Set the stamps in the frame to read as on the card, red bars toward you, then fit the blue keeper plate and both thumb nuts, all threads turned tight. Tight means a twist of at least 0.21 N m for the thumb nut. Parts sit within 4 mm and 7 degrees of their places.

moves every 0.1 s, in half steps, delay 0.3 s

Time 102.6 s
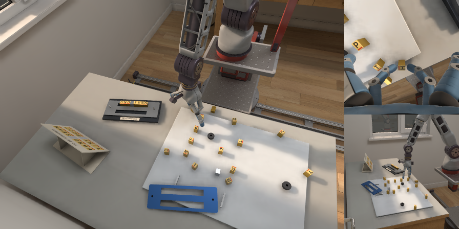C554 R507678383500600500441500581126t518402631i518604628m482520647r482480647e532533420

Rm500492501r500508501
hold
Rm500491500r500509500
Rm500489498r500511498
Rm500488497r500513497
hold
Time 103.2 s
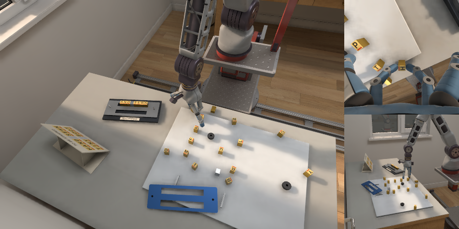C554 R507678383500600500441500581126t518402631i518604628m482516648r482484648e532533420

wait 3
R500488500
R498470498
R489448492500502500500
R473438482500504500500
R448454465500508500500
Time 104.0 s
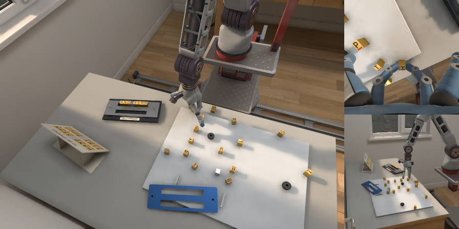C554 R507677383500600500441500581126t518402631i518604628m482515649r482486649e533531422

R424480451500512500500
R409498449500514500500
R405500460500518500500
R403502490500522500500
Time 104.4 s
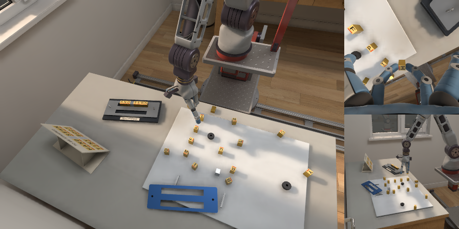C554 R501667379500600500443500582126t518402631i518604628m482515649r482486649e534529425

R402500521500524502500
R401500539500526502500
R401500541500526502500
R404500545500526500500
